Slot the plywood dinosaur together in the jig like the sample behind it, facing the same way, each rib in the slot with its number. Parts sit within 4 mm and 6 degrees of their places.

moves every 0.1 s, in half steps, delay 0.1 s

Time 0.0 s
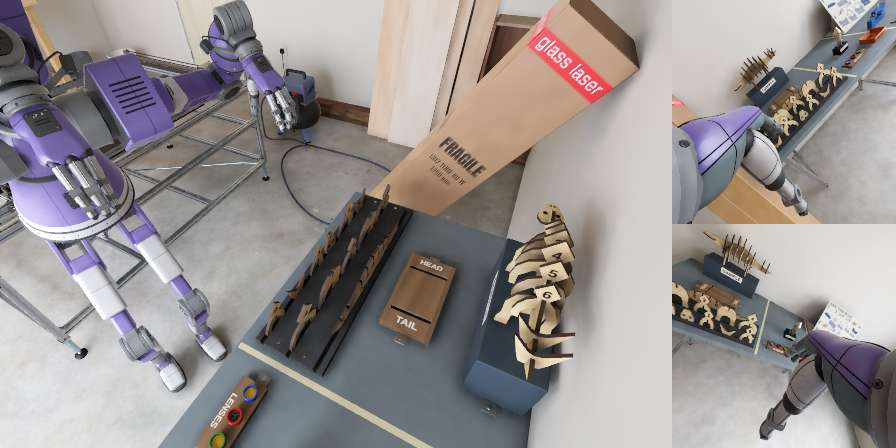C545 R395588363500600500570500429096t515488623i521606624m504606625r487607622e336544318 L454602448500600500430500571096t515512623i521394624m504394625r487393622e409604512

hold
B501501501
B502504502
B505509504
B507514507
B510519509
B512523511
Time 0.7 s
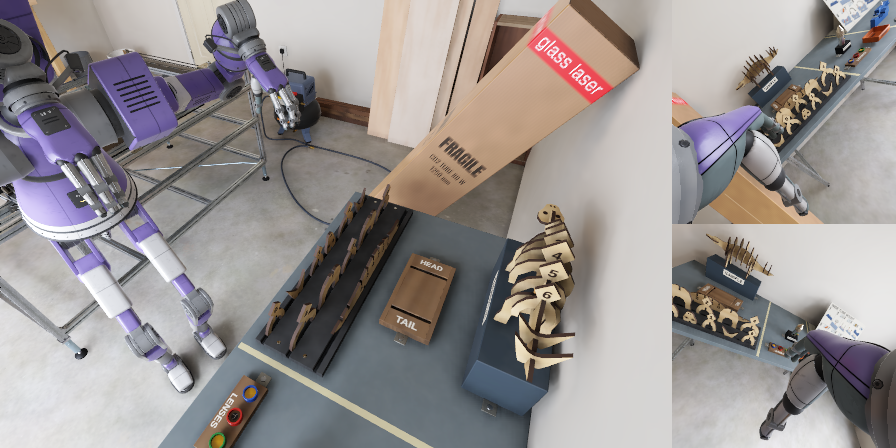C545 R400588366500600500571500430096t515488623i521606624m504606625r487607622e343544320 L457602451500600500429500570096t515512623i521394624m504394625r487393622e413604515

B514527513
B515530515
B517534517
B518536518
B519538519
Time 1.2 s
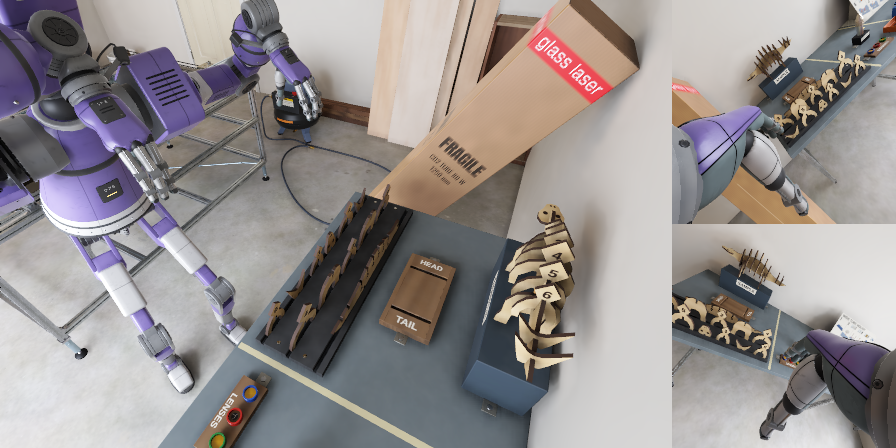C545 R421588376500600500575500434096t515488623i521606624m504606625r487607622e365544327 L473602465500600500425500566096t515512623i521394624m504394625r487393622e425604525

B520539519
B521540519
B521541520
B520540520
B520539519
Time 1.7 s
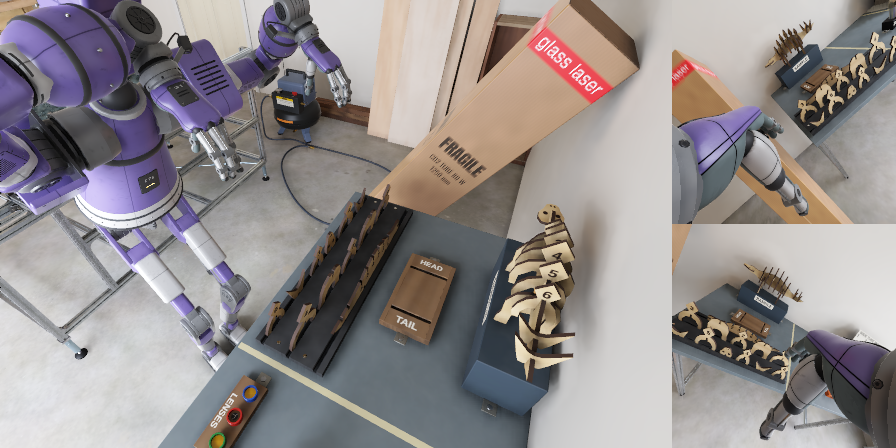C545 R444588388500600500579500439096t515488623i521606624m504606625r487607622e394544337 L490602480500600500421500561096t515512623i521394624m504394625r487393622e439604539

B519537518
B518536518
B517534517
B516530515
B514528513
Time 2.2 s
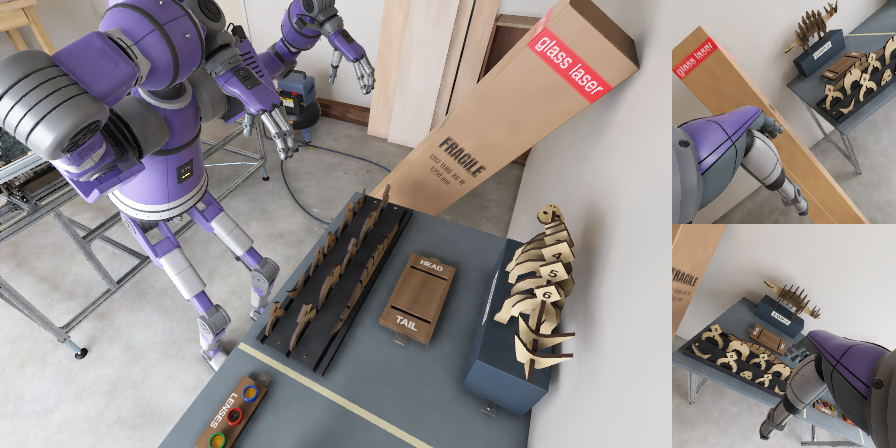C545 R465588403500600500583500444096t515488623i521606624m504606625r487607622e418544347 L506602497500600500417500556096t515512623i521394624m504394625r487393622e451604552

B512524511
B510519509
B508514508
B505510505
hold
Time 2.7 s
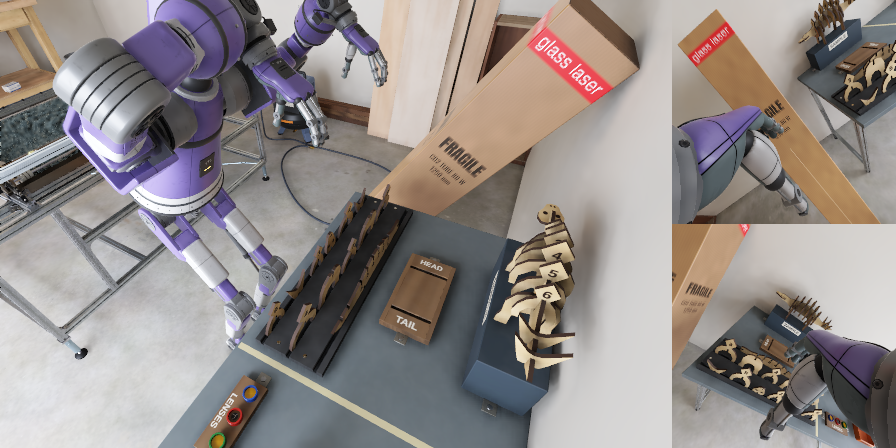C545 R477588411500600500585500447096t515488623i521606624m504606625r487607622e430544353 L514602507500600500415500553096t515512623i521394624m504394625r487393622e457604559

hold
hold
hold
hold
hold
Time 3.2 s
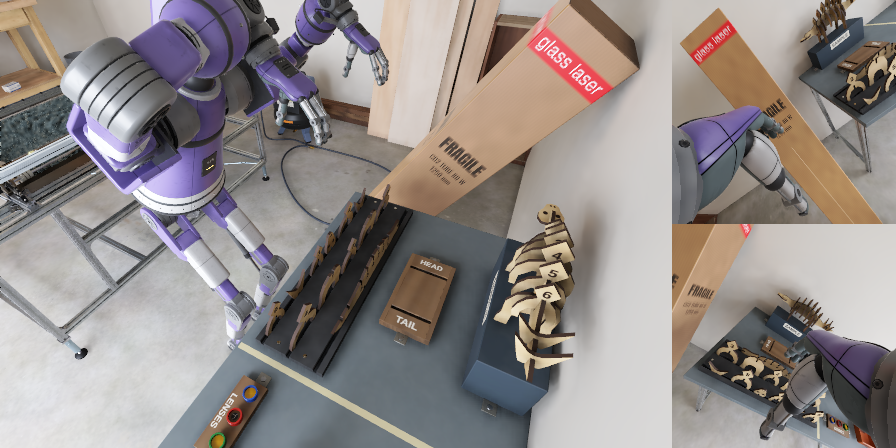C545 R477588411500600500585500447096t515488623i521606624m504606625r487607622e430544354 L515602507500600500415500553096t515512623i521394624m504394625r487393622e457604560

hold
hold
hold
Ri499500500m500491500r500498500
Ri497500500m500470494r500475500
Ri495500500m501447474r501445484
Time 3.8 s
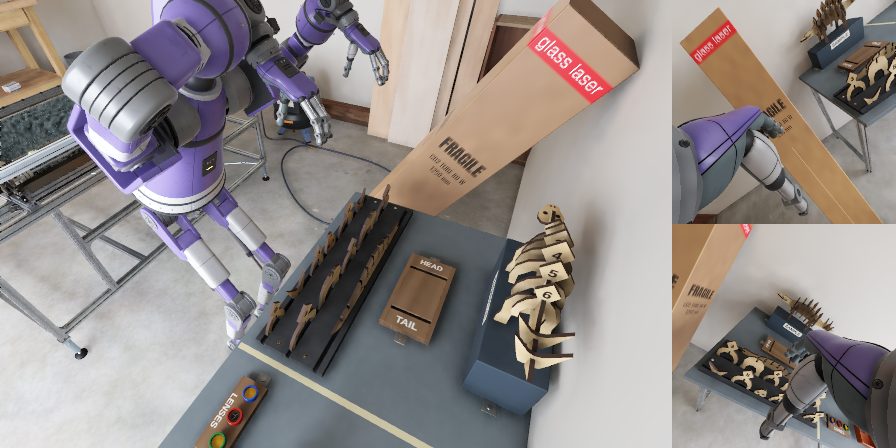C545 R478588412500600500585500447096t515488623i520606624m504595625r487600622e430544354 L515602508500600500415500553096t515512623i521394624m504394625r487393622e457604560

Ri495500500m502449453r502440459
Rm502469457r503461446
Rr502488463
Rm501499492r501499483
Rr500500495
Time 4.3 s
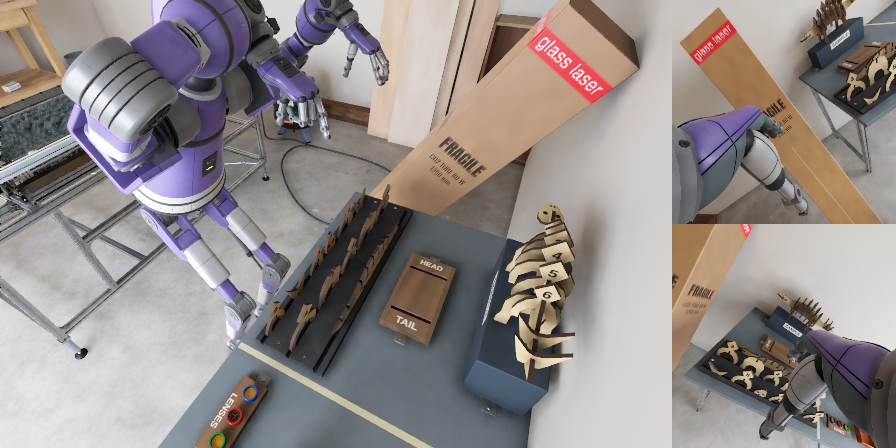C545 R478588412500600500585500447072t515488623i515605624m506544575r490541569e430544354 L515602508500600500415500553096t515512623i521394624m504394625r487393622e457604560

Rm500500499
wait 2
Li499500500m500508500r500502501
Li497500500m500530494r500525500
Li495500500m501553474r501555484
Li495500500m502552453r502560458
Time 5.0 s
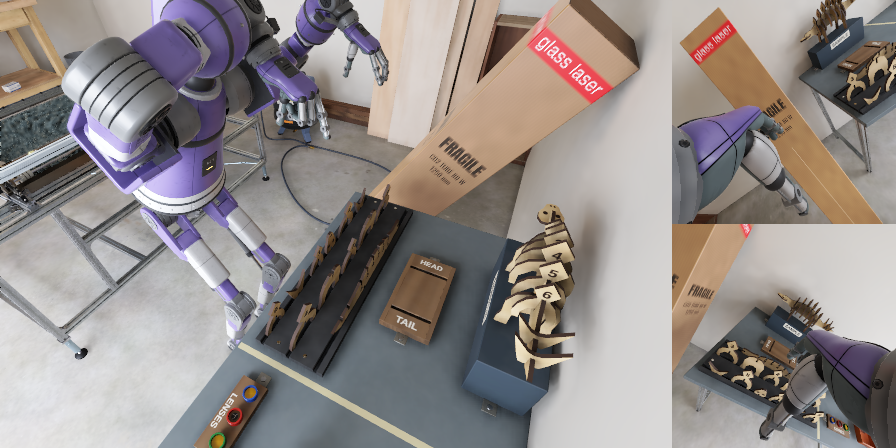C545 R478588412500600500585500447072t515488623i515605624m506544574r490540566e430544354 L515602508500600500415500553093t515512623i519394624m504414623r487408623e457604560

Lm502531457r502539446
Lr502512463
Lr501502483
Lm500500498r500500495
Lm500500499
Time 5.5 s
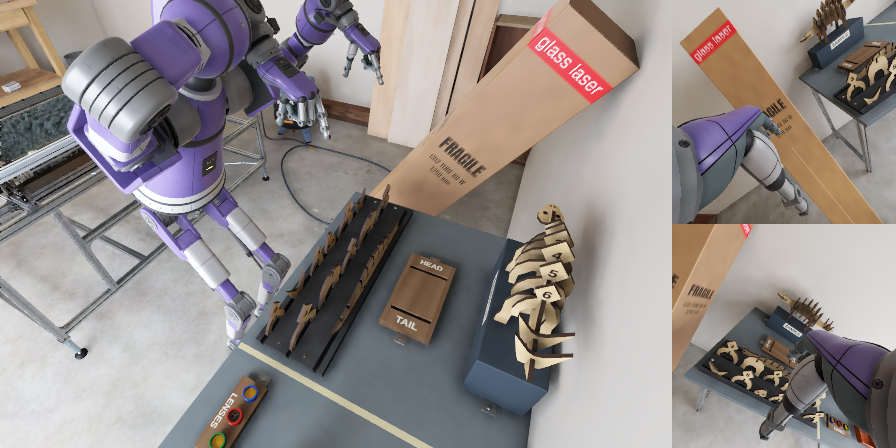C545 R478588412500600500585500447072t515488623i515605624m506544574r490540566e430544354 L515602508500600500415500553072t515512623i515395624m506457575r490460568e457604560

Lr500500499
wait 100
R498504490501500498500t500503501i500491502
R494508476504500498500t500509502i500486502
R488514453505498497500t500511501i500484501
R483520433510498495500t500512501i500488500
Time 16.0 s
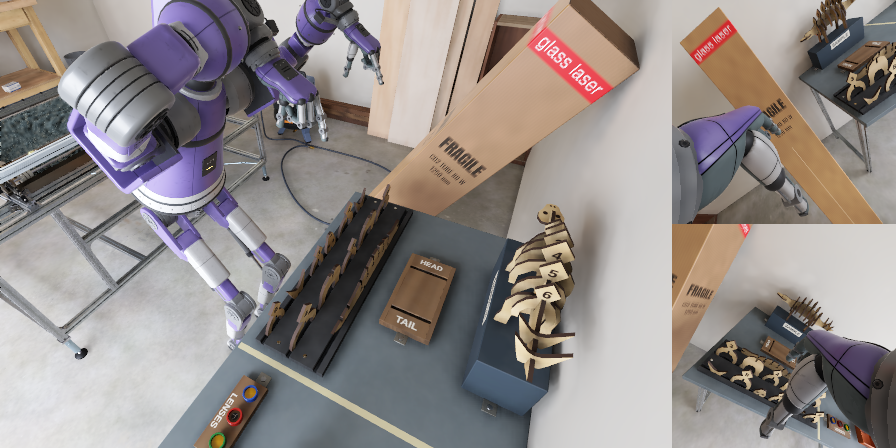C545 R477589409501600502585500447061t515493625i515594626m506544574r490540566e427547349 L515602508500600500415500553072t515512623i515395624m506456575r490460566e457604560

R478526418511498493500t500510500i500489500
R476528411511500493500t500510500i500488500
R476528408511498493500t500510500i500488500e400564433
R476526411511498493500t500510500i500488500
R476528408511498493500t500509500i500493500
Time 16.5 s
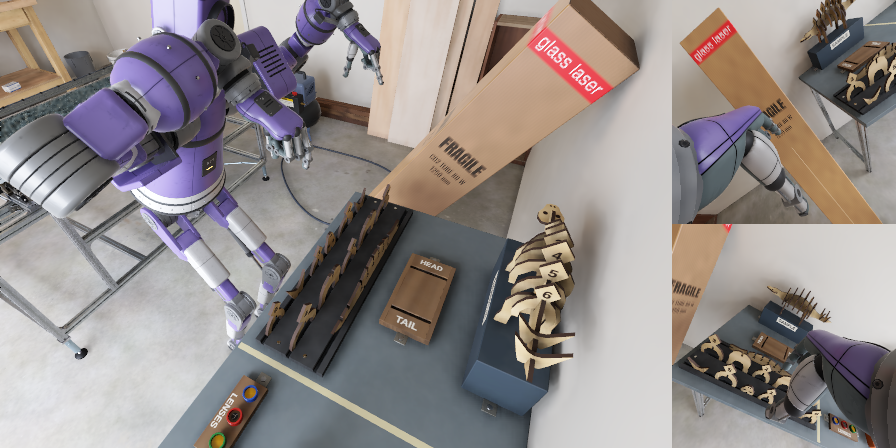C545 R472596388507599511586500449035t515510625i515576626m506544574r490540566e404563330 L515602508500600500415500553072t515512623i515395624m506456575r490460566e457604560

R476530408511498493500t500509500i500494500
R477528410511500493500t500509500i500496500
R477528410511500493500i500499500
R477528410511498493500t500507499i501490498m500500499r500500499
R477530410511498493500t500502500i500499500m499500500r500500499
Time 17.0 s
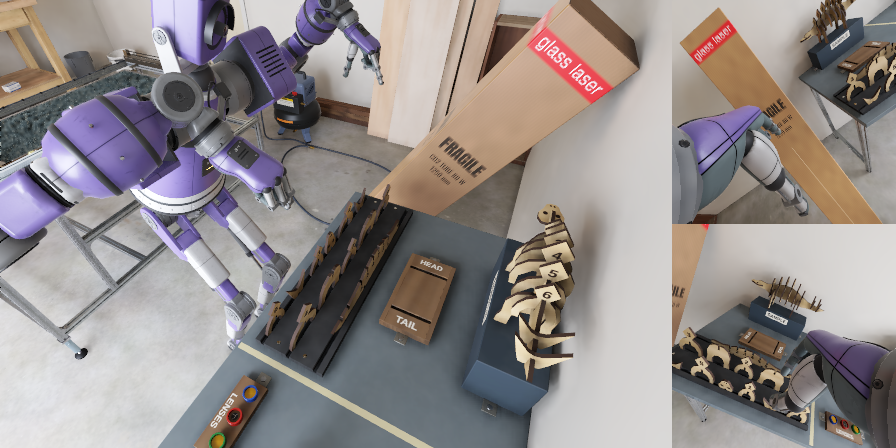C545 R465604363513597522587500450017t515523625i516567625m506544574r490540566e376579326 L515602508500600500415500553072t515512623i515395624m506456575r490460566e457604560

R476530408511498493500t500504499i500497499m499500500
R476528408511498493500t500502500i499504501m500500501r500500501
R477528407511500493500r500500501
R477528410511500493500
R479528417510498495500
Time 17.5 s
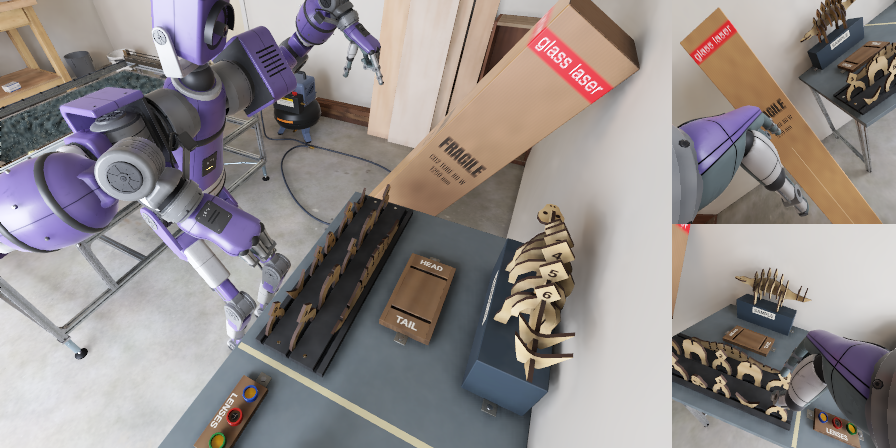C545 R460610342517594531587500451014t515526624i515567626m506544575r490540566e357587331 L515602508500600500415500553072t515512623i515395624m506456575r490460566e457604560

R481524423510498495500
R486518443507500495500
R492512467503500497500
R496506486501500498500
R498502496
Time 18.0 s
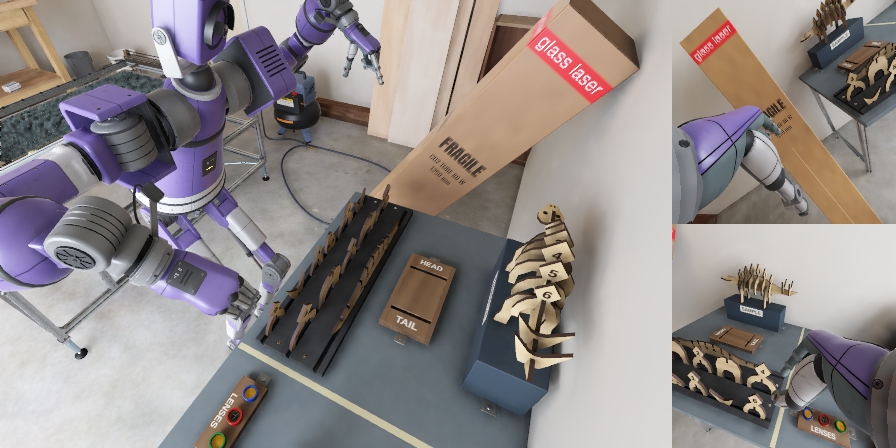C545 R456615328520591537588500452014t515526624i515567626m506544575r490540566e353588333 L515602508500600500415500553072t515512623i515395624m506456575r490460566e457604560

hold
hold
hold
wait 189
L500504500t500498501i500506502
L500508500t500493502i500513502
